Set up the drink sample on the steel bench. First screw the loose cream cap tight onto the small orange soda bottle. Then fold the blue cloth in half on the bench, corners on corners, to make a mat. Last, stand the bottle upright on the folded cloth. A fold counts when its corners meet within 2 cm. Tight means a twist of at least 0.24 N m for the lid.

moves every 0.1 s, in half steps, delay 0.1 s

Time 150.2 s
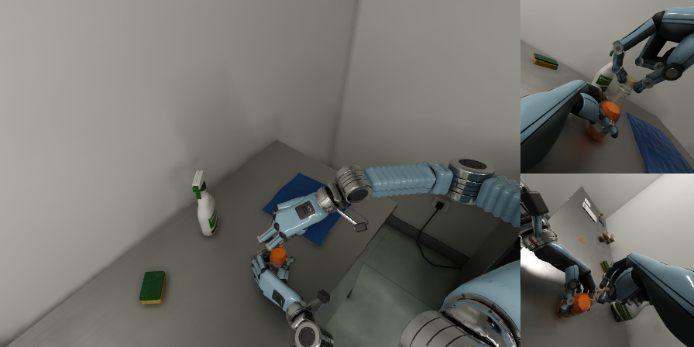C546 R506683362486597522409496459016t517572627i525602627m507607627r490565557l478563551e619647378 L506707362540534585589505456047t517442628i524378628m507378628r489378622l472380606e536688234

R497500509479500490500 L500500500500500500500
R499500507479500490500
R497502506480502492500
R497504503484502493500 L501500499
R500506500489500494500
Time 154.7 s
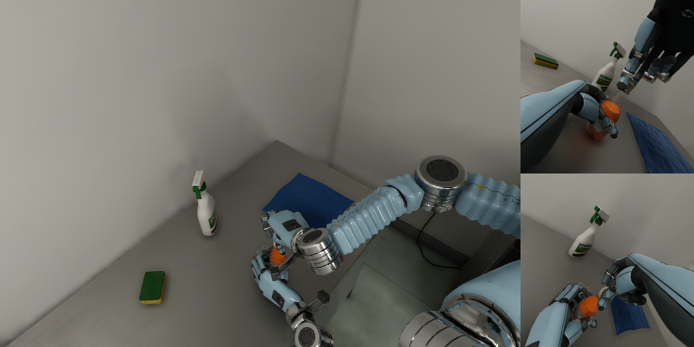C546 R504685362500600501448500586041t516560627i525618627m507618627r491563572l480560563e594624366 L506707362540534585589505456048t516442628i525378627m507378627r489379622l472380606e536688234

R508500500499412499500
R506500500500410500500e586484558
R504500501497412500500
R504496501499432501500
R501496501499452501500
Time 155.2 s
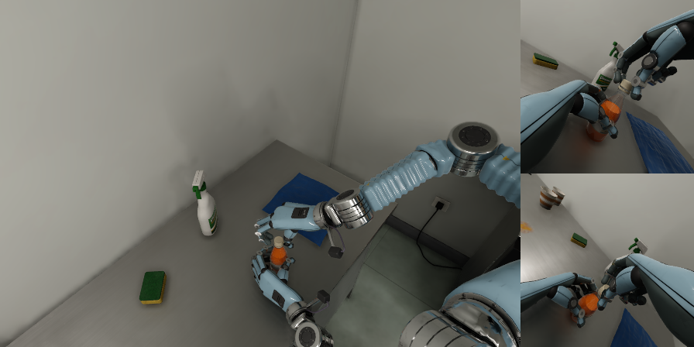C546 R506685363501600500402501521041t516560627i525618627m507618627r491563572l480560563e613619379 L507707362541534585589504455048t516442628i525378627m507378627r489379622l472380606e536688234

R500498500499458501500
R500498503499460501500
R499498507499462501500
R497496506501460501500
R500500500500456500500
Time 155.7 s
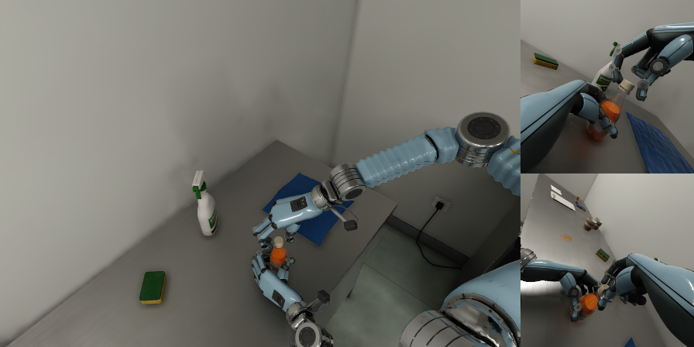C546 R506685363501600500402501481041t516560627i525618627m507618627r491563572l480560563e614622380 L506707362540534585589504456048t516442628i525378627m507378627r489379622l472380606e536688234

R501500499500456500500
R500500500500454500500t500505499i500495500m500495500
R500500500500452500500
R500502500500450500500t500505499i500495500m500495500
R500502500501454501500t500505501i500495500m500495500
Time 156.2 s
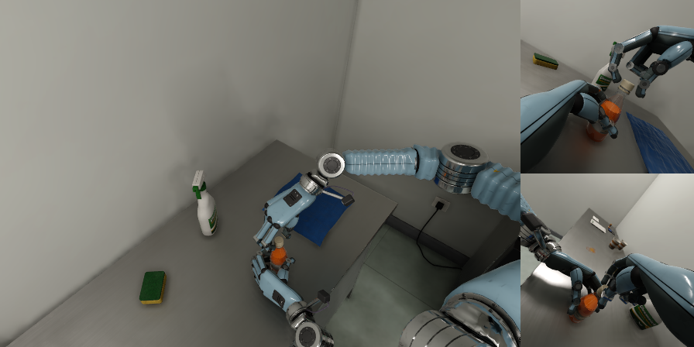C546 R506685363500600499420500440031t516565627i525613627m507614627r491563572l480560563e603636373 L507707362540534585589504456048t516442628i525378627m507378627r489379622l472380606e536688234

R501500499501470501500t500505500i500495500m500495500e447484463
Rt500505499i500495500m500495500
Rt500505499i500495500m500495500
R500498500t500502501i500499500m500499500
Rt500504500i500498500m500498499r500500497l501500498
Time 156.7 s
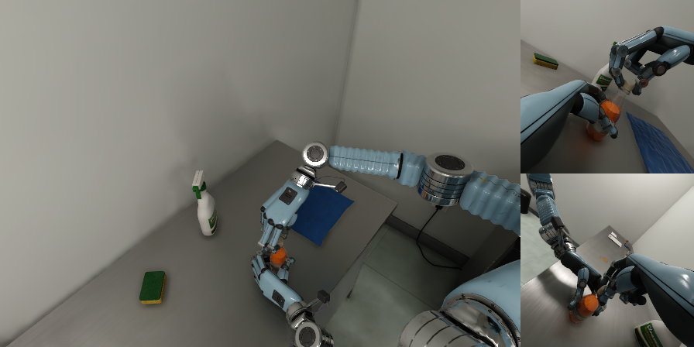C546 R506685363500600499432499426021t516571626i526608627m507608627r491563572l480560563e597634368 L507707362540534585589504456048t516442628i525378627m507378627r489379622l472380606e536688234

R501500501501502499500t501507498i499496499m499496498r500499496l501500496 Lt501496500
R500500503501520499500t501509498i499495499m499494498
R501500501500540500500i499494499r500500496l501500496
R504500501500548500500r500500496l501500497
R503500500500548500500m500494499r500500496l501500497
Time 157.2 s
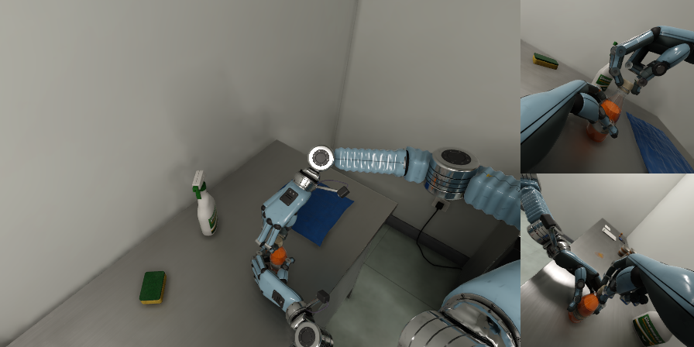C546 R506685363501600500419501442018t516573627i526608627m506608627r491562567l480561558e608632376 L507707362541534585589504455048t517442628i525378627m507378627r489379622l472380606e536688234

R500500497500546503500r499500496l500500497
R501498499500544503500
R501498499500542500500r499500496l500500497
R500500497500542500500
R503500497500536500500r500501497l500501497e471394469
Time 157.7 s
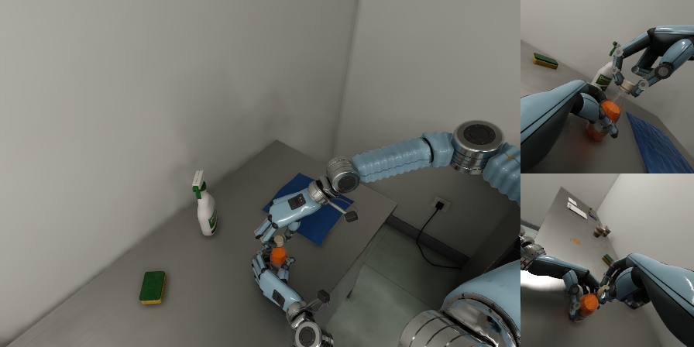C546 R506685363500600501402500481018t516572628i525607627m506607627r490562562l479561553e612612378 L507707362541534585589504455048t517442628i525378627m507378627r489379622l472380606e536688234

R504500496499530499500
R503500497497530500500
R500498500499530501500r499502498l501501499
R500498503500530500500
R499500499500538500500
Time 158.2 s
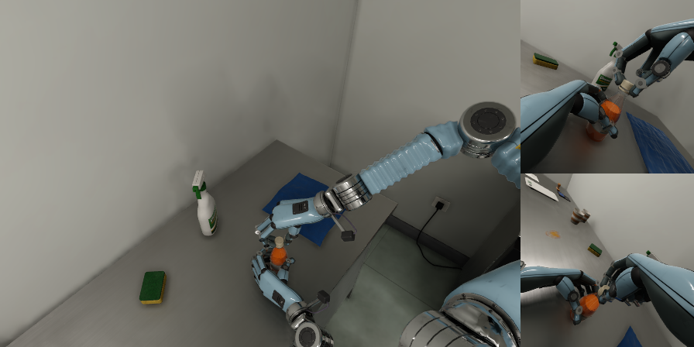C546 R506685363500600500401500511018t516572628i525607627m506607627r490563559l478562551e611610377 L507707362540534585589505456048t516442628i525378627m507378627r489379622l472380606e536688234

R499500499500560500500e470530488
R500498500500582500500
R499498499500590500500
R499500496500578500500e421514440
R500500497501544499500
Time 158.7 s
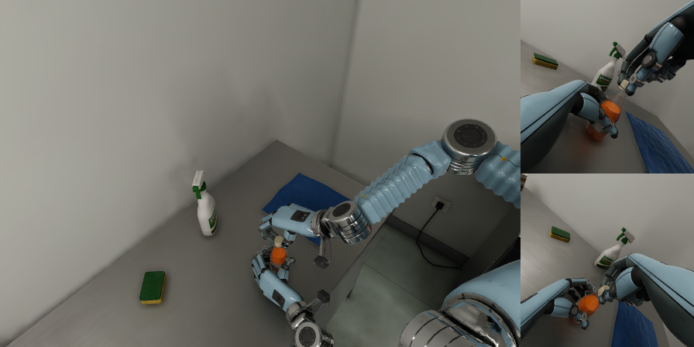C546 R505685362499600499428500570018t516572628i525607627m506607627r490564558l478563551e596617368 L506707362540534585589505456048t517442628i525378627m507378627r489379622l472380606e536688234

hold
hold
R503498500
hold
Re506516506
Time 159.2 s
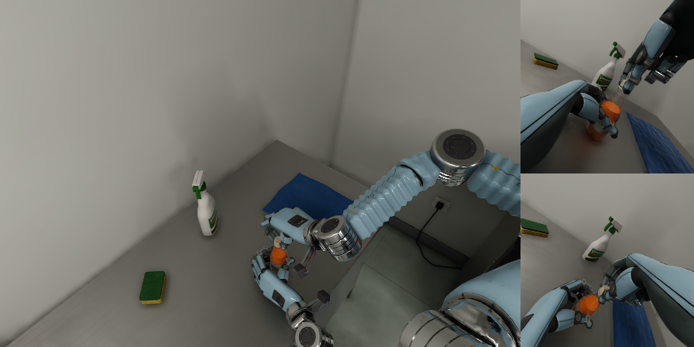C546 R505685362500600500437500578018t516572628i525607627m506607627r490564558l478563551e595617366 L506707362541534585589505455048t517442628i525378627m507378627r489379622l472380606e536688234

Re504534507
R500500500500510500500e501544501
R500500500500542500500e463542464
R499498499500566500500t500506499i499497500m500497500
R500500494500546500500t500502500i500499500m500499500l501500500
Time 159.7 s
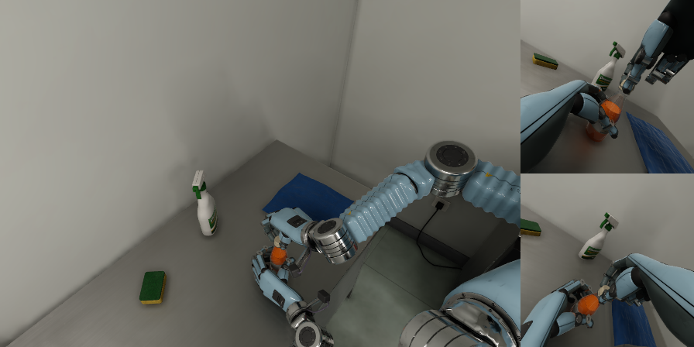C546 R505685363500600499455501589018t516572628i525607627m506607627r490564558l478563551e588626360 L507707363541534585589505455048t517442628i525378627m507378627r489379622l472380606e536688234

R503498497t500499499i500501500m500501500l500500501e481492479
Rt501499498i500504500m500503500l500500501e496486496 L503498503
Ri500506500m500505500r500500501
Rt501491500i500511500m500510500r500499506l501500502
Ri500508500r500499505l502497505
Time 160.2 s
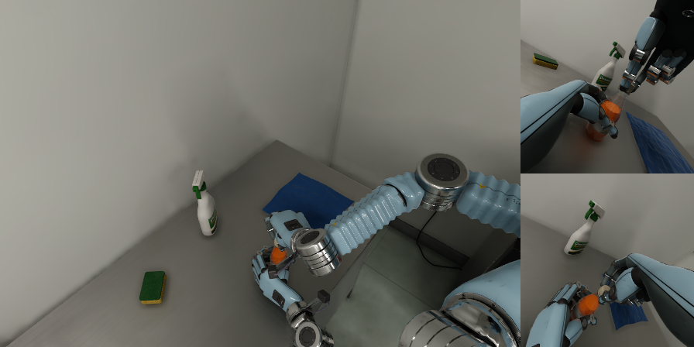C546 R505685362500600499467501594024t516571626i525612627m507612627r490564559l478563552e586625358 L506707362540534585589505456048t517442628i525378627m507378627r489379622l472380606e536688234

Rt500491502i500504500m500505500r500500509l502497506
Rt500497499r500500507l501499507
Rt500500498m500499500r500500506l501500505
Rl501501503
Rr500500502l501500502
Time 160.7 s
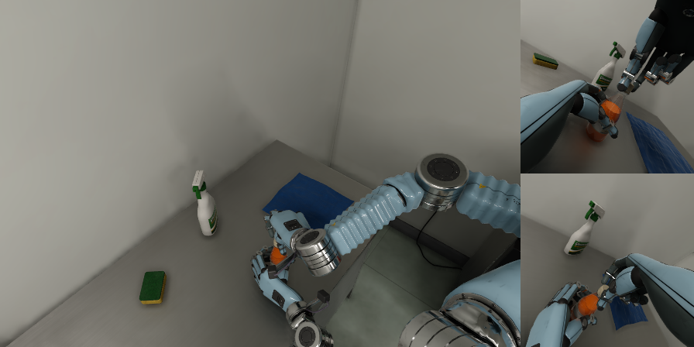C546 R505685362500600499467501594041t516561627i525618627m507618627r490563570l479560561e586625358 L506707362540534585589504456048t517442628i525378627m507378627r489379622l472380606e536688234

hold
hold
hold
hold
R500500500500492500500
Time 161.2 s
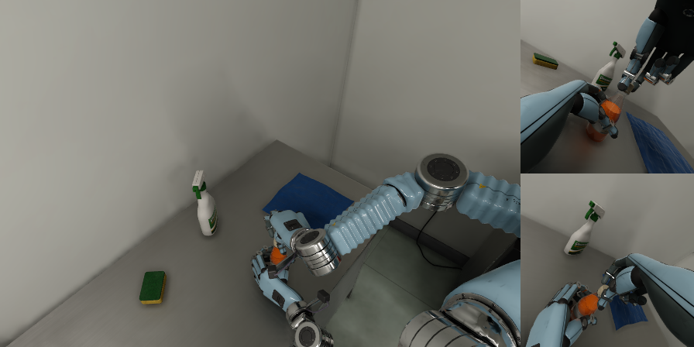C546 R505685362500600499467501594040t516561627i525618627m507618627r490563571l479560562e586625358 L506707363540534585589504456048t517442628i525378627m507378627r489379622l472380606e536688234

R500500500500458500500
R501500501500426500500
R506500503500414500500e590482582
R506500500500410500500
R504500499500410500500e584486557
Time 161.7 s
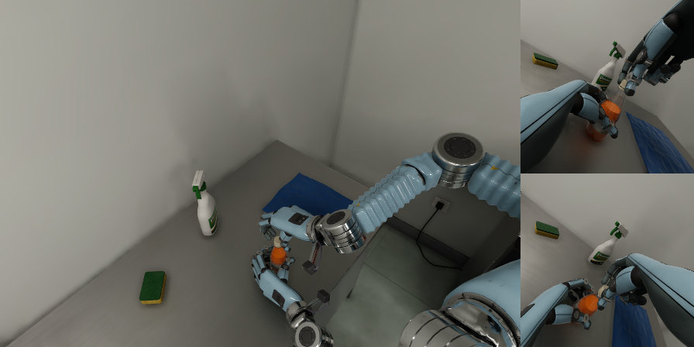C546 R506685363501600500417500556040t516561627i526618627m507618627r490563571l479560562e604622374 L506707363541534585589504455048t517442628i525378627m507378627r489379622l472380606e536688234

R503500500497416500500
R503498500497434500500e536468518
R501496501499454501500
R501496501499462501500
R500498503499464501500
